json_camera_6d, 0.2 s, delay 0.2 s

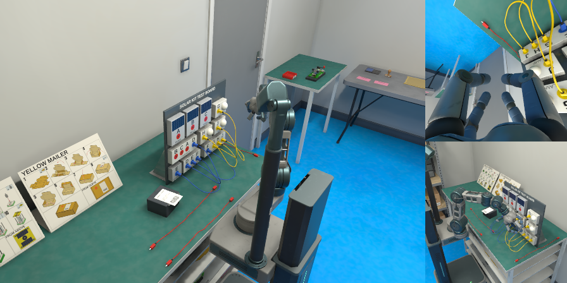R 231 -153 1977, -13 35 93, -76 -63 13, 40, tips 0 -28 157, 28 0 158, 0 30 158, -30 0 158. Base. Camera 1214, 4 -84 -53
{"arm": {"position": [0.231, -0.153, 1.977], "rotation": [-0.632, 0.692, -0.349, -0.764, -0.632, 0.129], "gripper": 0.040, "thumb": [0.000, -0.028, 0.157], "index": [0.028, 0.000, 0.158], "middle": [0.000, 0.030, 0.158], "ring": [-0.030, 0.000, 0.158]}, "base": [0.000, 0.000, 0.000]}

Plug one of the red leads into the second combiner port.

{"arm": {"position": [0.266, -0.125, 2.003], "rotation": [-0.788, 0.557, -0.261, -0.615, -0.696, 0.371], "gripper": 0.040, "thumb": [0.000, -0.028, 0.157], "index": [0.028, 0.000, 0.158], "middle": [0.000, 0.030, 0.158], "ring": [-0.030, 0.000, 0.158]}, "base": [0.000, 0.000, 0.000]}
